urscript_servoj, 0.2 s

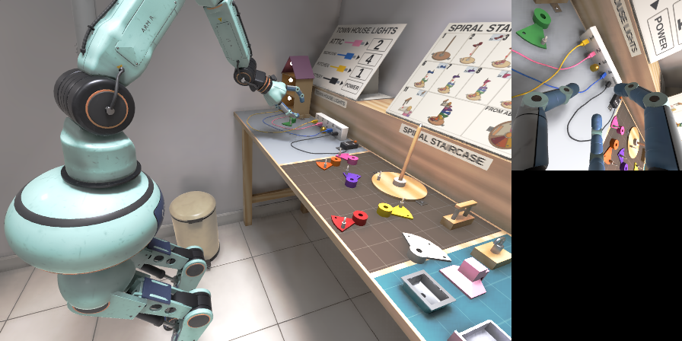R joints -33 27 110 60 -34 19, 572 254 123, 82 1 -58, 30 -86 41, 60, tips 0 -38 147, 33 19 147, -33 19 147. Torso joints 210. Base. Camera 131 -600 391, 27 82 -51, 95 -30 1
servoj([-0.5679, 0.4781, 1.9196, 1.0423, -0.5866, 0.3396])
rq_move(148)
set_thumb([0.000, -0.038, 0.147])
set_index([0.033, 0.019, 0.147])
set_middle([-0.033, 0.019, 0.147])
set_torso([0.210])
set_base([0.000, 0.000, 0.0000])

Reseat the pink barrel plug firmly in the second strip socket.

halt
